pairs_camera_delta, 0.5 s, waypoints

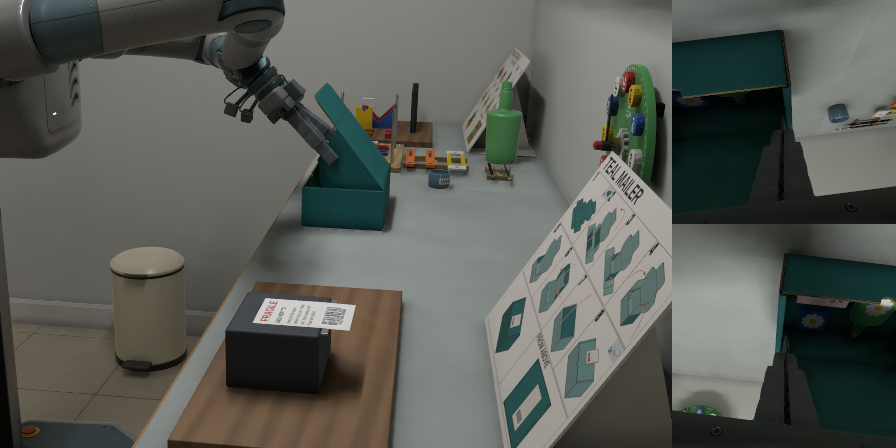R -11 -132 1593, 67 73 14, 15 -32 94, 2. L 5 -184 1807, 80 59 10, 9 -28 96, 2. Base. Camera 1332, 3 -95 -30

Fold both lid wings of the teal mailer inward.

R: position x=-4 y=+6 z=+3 rotation rx=+0.1 ry=+0.0 rz=-0.3 grip=-2 | L: position x=-3 y=+11 z=+4 rotation rx=-0.2 ry=+0.9 rz=-0.7 grip=-2 | base forward=+0 left=+0 turn_left=+0.0
